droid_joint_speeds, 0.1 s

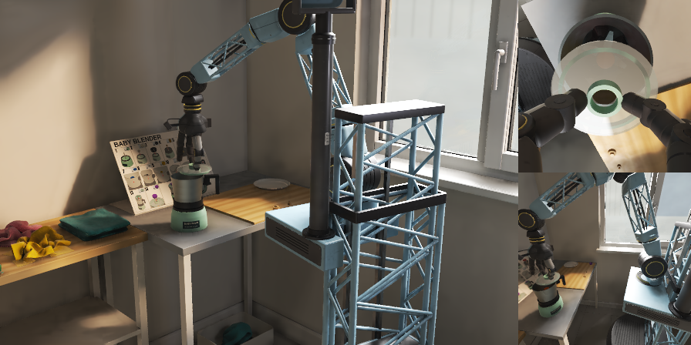R joints -12 18 17 107 -7 56 42, 595 265 241, 0 0 -100, 98 -18 0, 35, tips 0 -30 176, 30 96 176, 0 28 178, -30 95 177. Torso joints 440. Base. Camera -1301 1128 776, 83 -49 -27, -51 -86 0

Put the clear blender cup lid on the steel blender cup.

[-0.12, 0.12, 0.01, -0.13, -0.04, 0.02, 0.14, 0.87, 0.000, 0.000, 0.000, 0.000, 0.000, 0.000, 0.000, 0.000, 0.000, 0.000, 0.000, 0.000, 0.000, 0.000, 0.000, 0.00]
